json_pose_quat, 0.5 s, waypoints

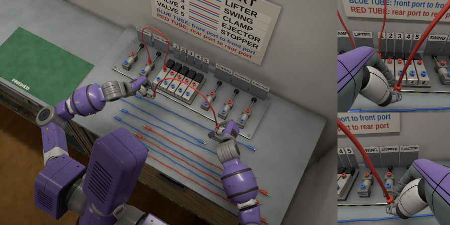R 599 -164 144, 16 56 -81, 97 -26 1, 2, tips 13 34 125, 16 58 126, 6 45 63, -10 43 55. L 597 154 143, 17 -56 -81, -96 -27 -1, 2, tips 14 -35 125, 16 -58 126, 6 -45 63, -10 -42 56. Base. Camera 16 -322 1482, 36 25 -90, 52 -86 -3
{"right": {"position": [0.599, -0.164, 0.144], "rotation": [0.182, -0.753, -0.581, -0.248], "gripper": 0.002, "thumb": [0.013, 0.034, 0.125], "index": [0.016, 0.058, 0.126], "middle": [0.006, 0.045, 0.063], "ring": [-0.010, 0.043, 0.055]}, "left": {"position": [0.597, 0.154, 0.143], "rotation": [0.182, 0.759, -0.574, 0.247], "gripper": 0.002, "thumb": [0.014, -0.035, 0.125], "index": [0.016, -0.058, 0.126], "middle": [0.006, -0.045, 0.063], "ring": [-0.010, -0.042, 0.056]}, "base": [0.000, 0.000, 0.000]}

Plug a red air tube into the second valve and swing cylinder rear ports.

{"right": {"position": [0.600, -0.061, 0.147], "rotation": [0.229, -0.733, -0.564, -0.304], "gripper": 0.000, "thumb": [0.014, 0.047, 0.121], "index": [0.018, 0.044, 0.121], "middle": [0.006, 0.044, 0.063], "ring": [-0.010, 0.043, 0.056]}, "left": {"position": [0.599, 0.162, 0.146], "rotation": [0.229, 0.736, -0.561, 0.302], "gripper": 0.000, "thumb": [0.016, -0.049, 0.120], "index": [0.018, -0.046, 0.122], "ring": [-0.010, -0.043, 0.056]}}
